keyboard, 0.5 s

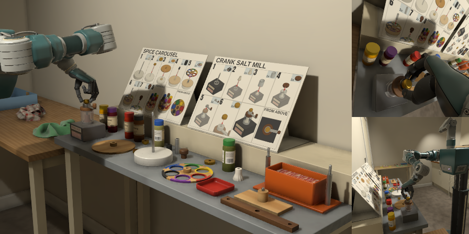R -371 403 1930, 1 100 -1, 99 0 12, 23, tips 15 24 124, 24 62 125, 6 62 125, -10 40 66, -22 39 60. Camera 569, 0 24 97, 100 0 0

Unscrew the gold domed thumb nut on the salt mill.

> x19 thumb 1 13 -2 index -1 -6 -2 middle 0 -5 -2 ring 0 0 -3 little 1 0 -3
